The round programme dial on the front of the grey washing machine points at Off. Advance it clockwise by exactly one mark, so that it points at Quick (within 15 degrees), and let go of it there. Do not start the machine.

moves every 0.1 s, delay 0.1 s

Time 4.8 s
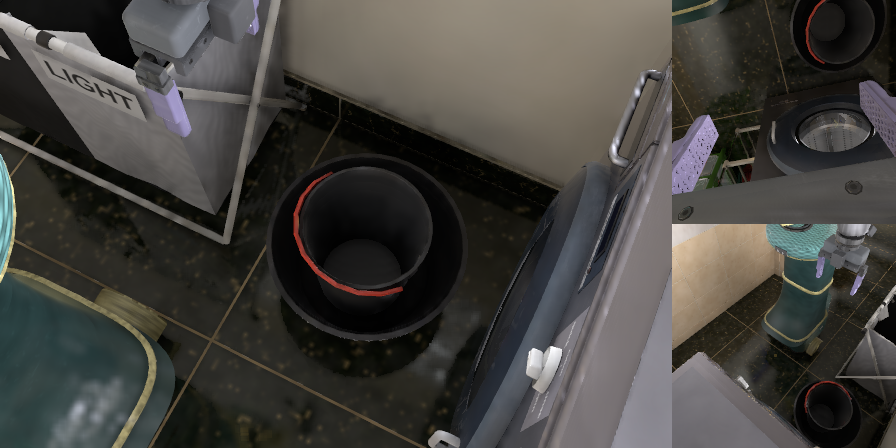C567 R474637343500600500545500589110e419524326

hold
R503502498499501499500
R507505495498501496493
R514510489497503492500
R522516482496505488488
R527521478495506485500
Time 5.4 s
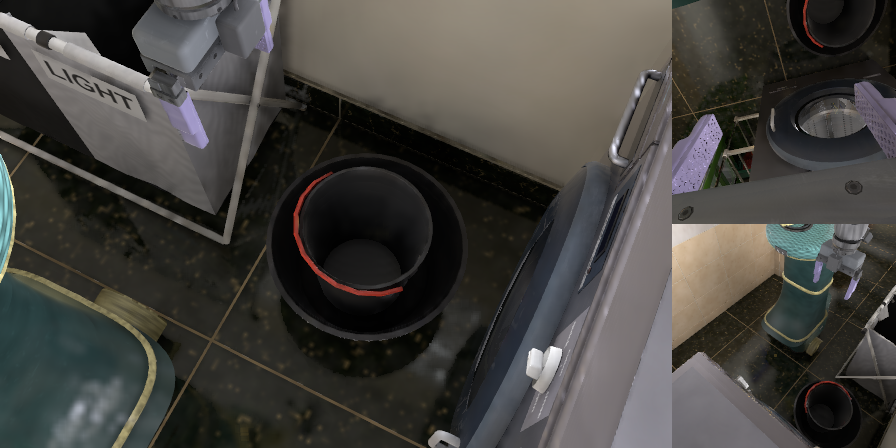C567 R478641340509600496548499588098e420525328

R529522477495507484495
R528522477495507483500
R528521476495507483495
R528521477496507483500
R528521477497507483495
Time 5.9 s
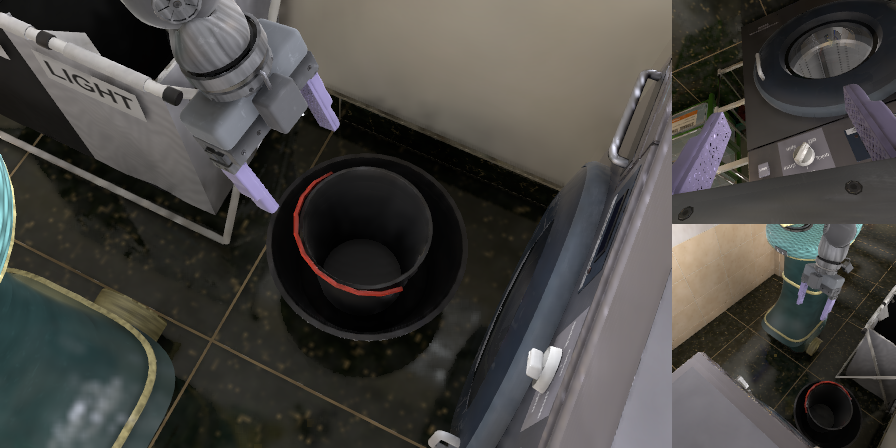C567 R494653327536592485558490581088e427533339

R528520477497506482500
R527520478497506482495
R527519478498506482500
R527519478498505482495
R527518478499505482500
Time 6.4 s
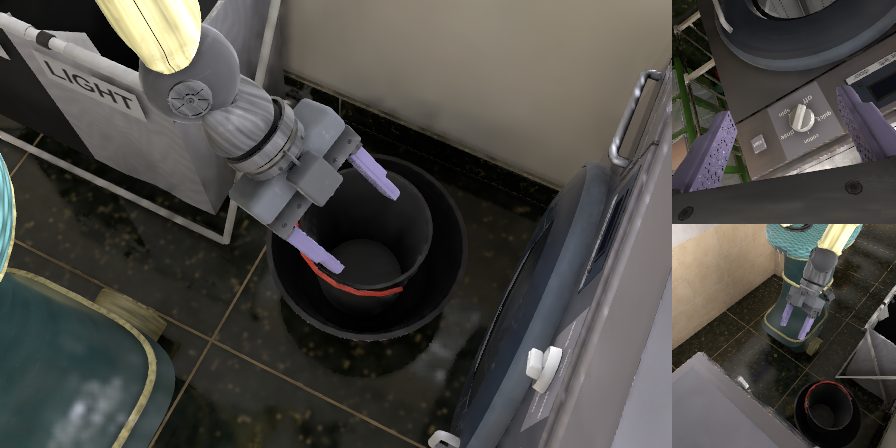C567 R509664315562575476561474575073e439549352

R527517479499505481496
R527516478499504481500
R526515479498504482495
R526514479498504482500
R526513480499503481497e519554506
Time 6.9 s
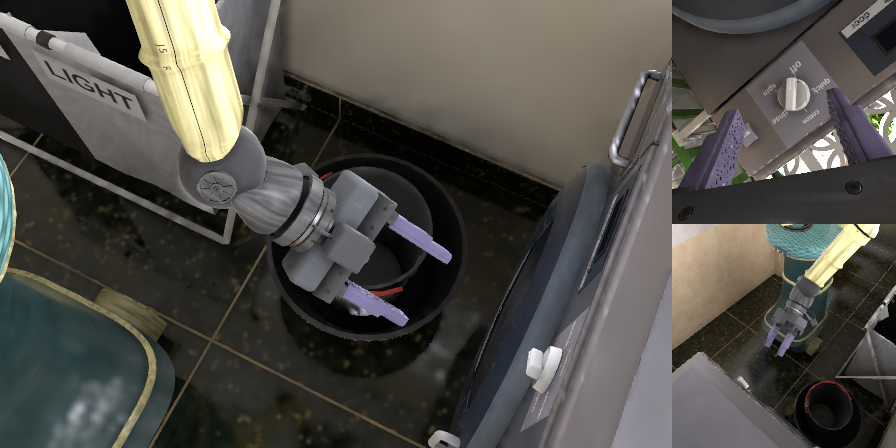C567 R523673304581550468555456571064e453574359

R525510482499502483500
R522508485499501485500
R516505488499501488500
R510503492499501493500
R505501497499501496500
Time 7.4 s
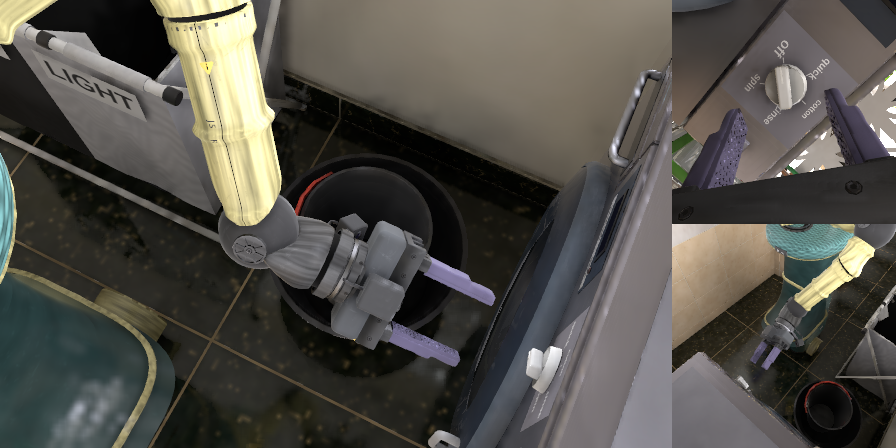C567 R535677296590526465544444570061e462598359

R501500499
hold
hold
R508502496500502495491
R517504491499504489482
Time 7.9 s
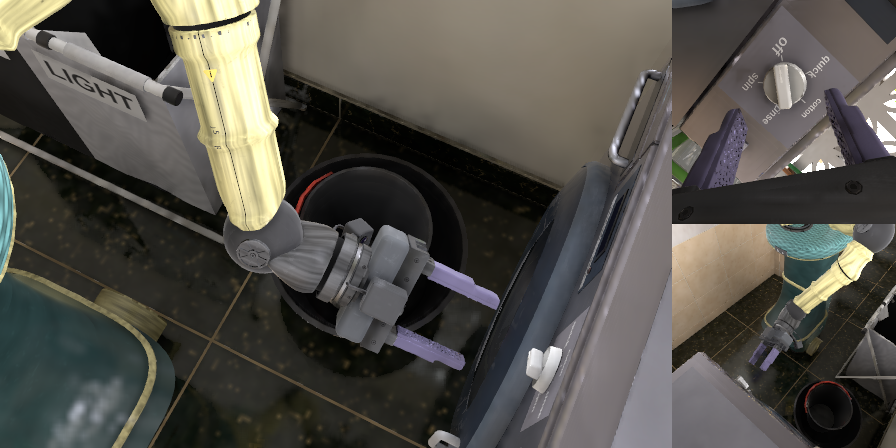C567 R536677295590523464542443570061e462600359

R521505489499504486500
R520504489499504486493
R518503490499504489500e504528494
R516502491499503493496
R512501494500501496500
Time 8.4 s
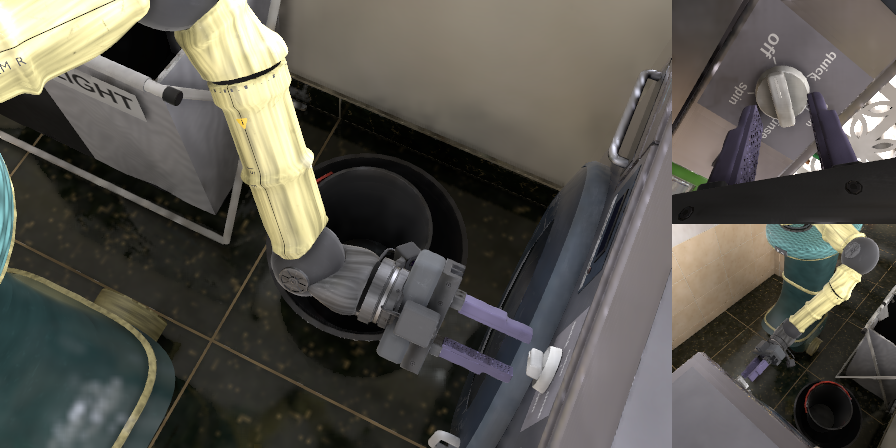C567 R547680290590502457534435568032e466616356

R508500495
R505500497
hold
R501500500
R500499500500500500468
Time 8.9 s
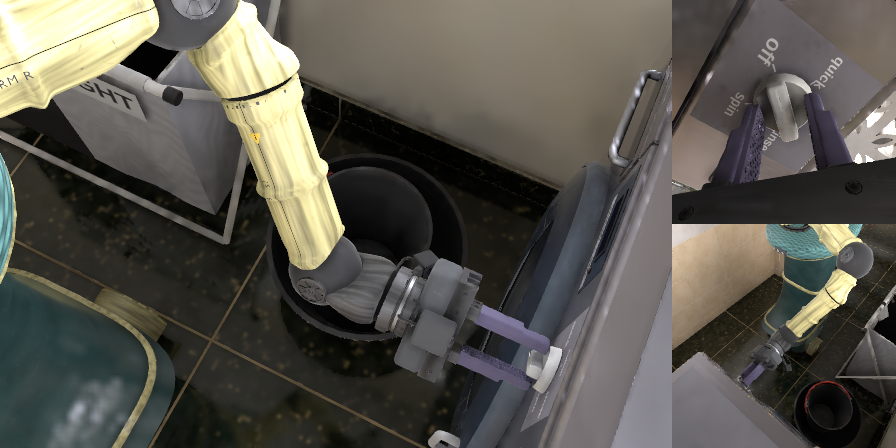C567 R550680288590500456533435568032e467619353

hold
hold
hold
hold
R500499500505500497500
R500499500513500494500
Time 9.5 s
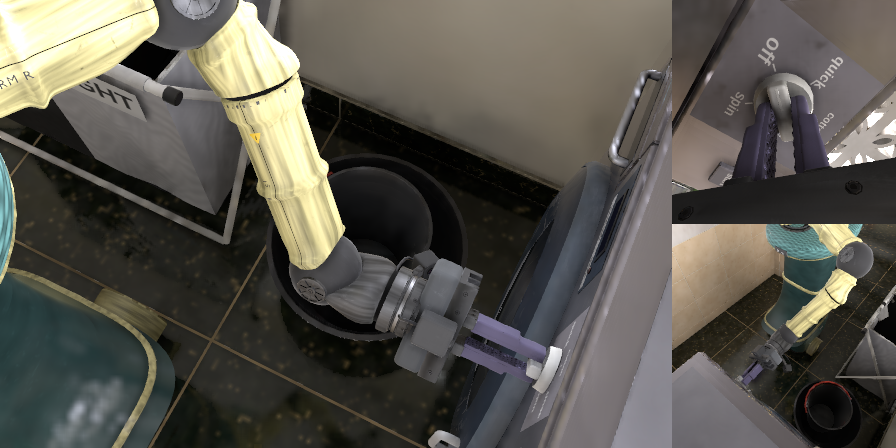C567 R550680288590500456533434567013e467619353

R500499501524500488500
R500499501533500484500e510488485
R500499501538500481500
R500499501540500480500
R500499501540500481500e510486481
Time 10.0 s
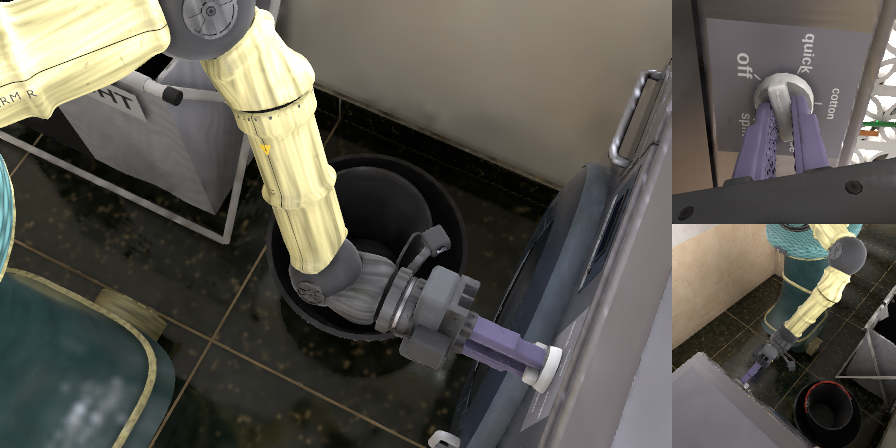C567 R550680287590500456510403521013e472613346

R500499501537500483500
R500498501527500487500
R500498501517500492500
R500498501509500496500
hold
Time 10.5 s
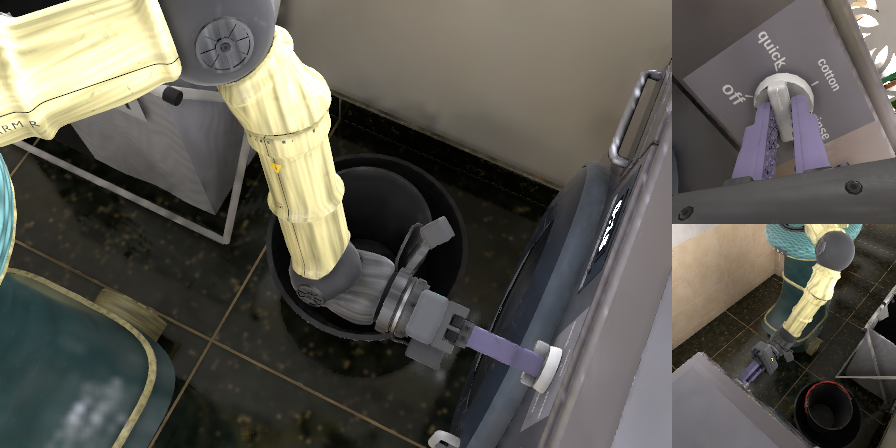C567 R550680287590499456485406470013e476609337

hold
R500498501500500501521
hold
hold
hold
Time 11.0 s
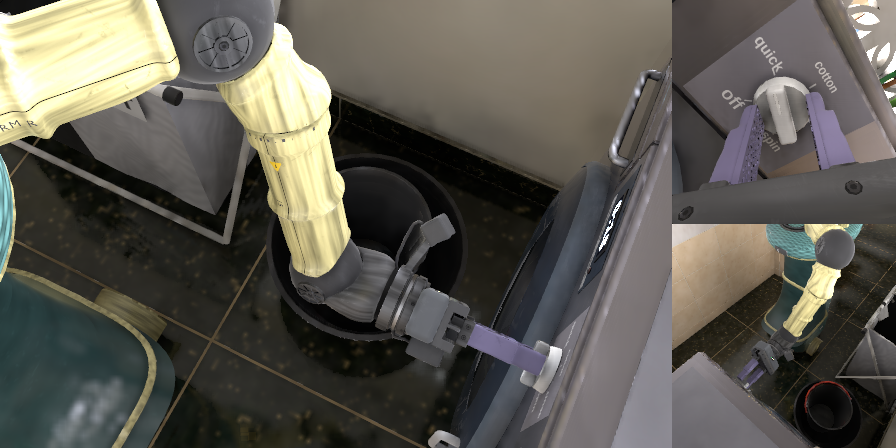C567 R550680288590500456485406468034e476608337

R499500500499500500512
R492500503
R483500508500500500512
R471499514e491494518
R462500519500500500508e488497524
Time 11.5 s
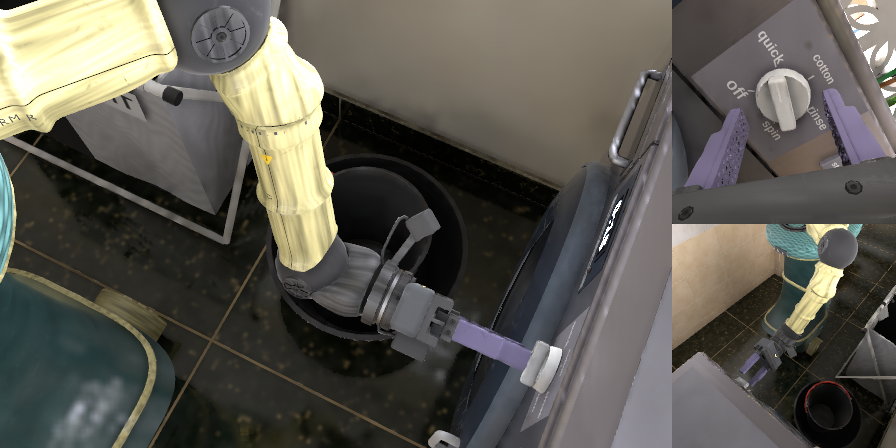C567 R545680290590500456485406469058e476607339

R462500519
R469499514
R483501507
R495500503
hold
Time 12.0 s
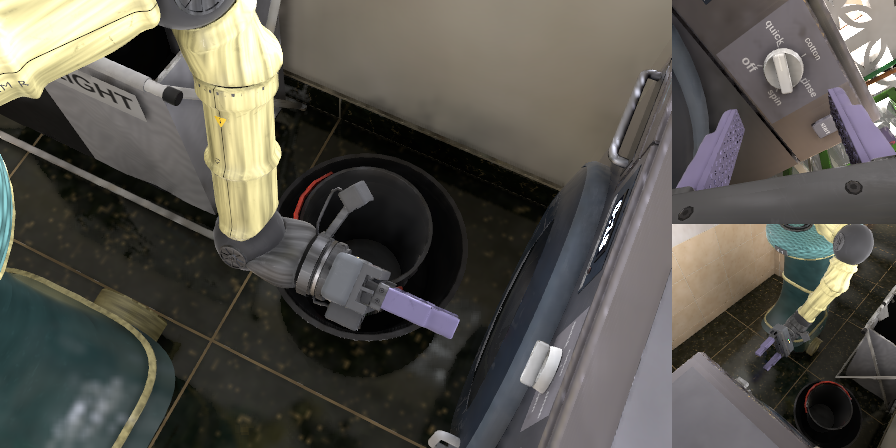C567 R530680297590500457485406469066e471605348

hold
hold
hold
hold
hold
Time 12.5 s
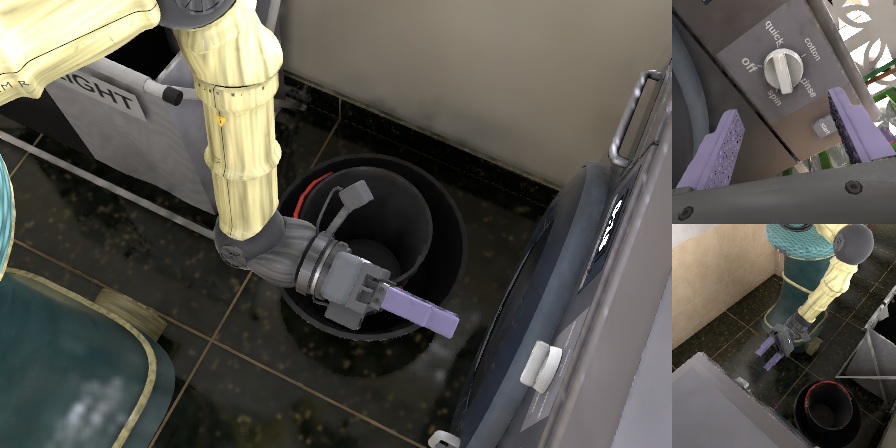C567 R530680297590500456485406469066e471605348

hold
hold
hold
hold
hold
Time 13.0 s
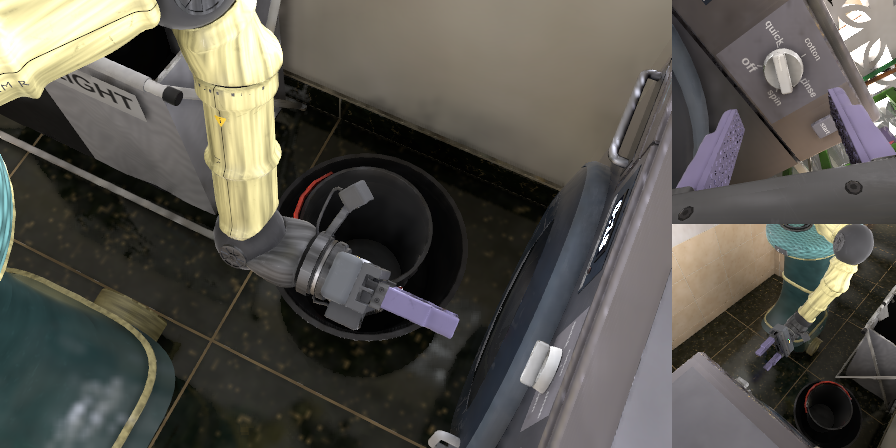C567 R530680297590500456485406469066e471606348

done
